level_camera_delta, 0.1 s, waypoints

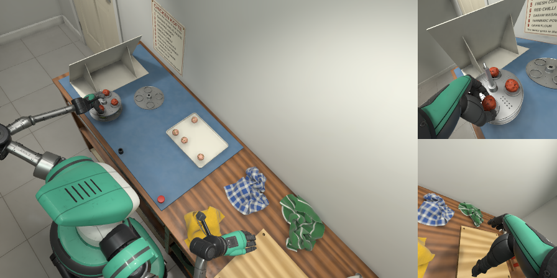R 237 1050 202, 23 97 6, 93 -24 28, 96, tips 15 -12 123, 21 106 124, 4 106 125, -13 107 122, -28 104 102. L -405 1241 891, 32 94 14, 41 0 -91, 20, tips 15 -22 125, 15 -70 125, 6 -44 70, -10 -41 62, -21 -40 56. Base. Camera 1354, 11 85 51, 99 -13 0

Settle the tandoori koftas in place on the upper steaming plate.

R500500500500499500500t500500500 L501501495501500501485t500495499i500504499m500500500r500500500l500500500 B500500500
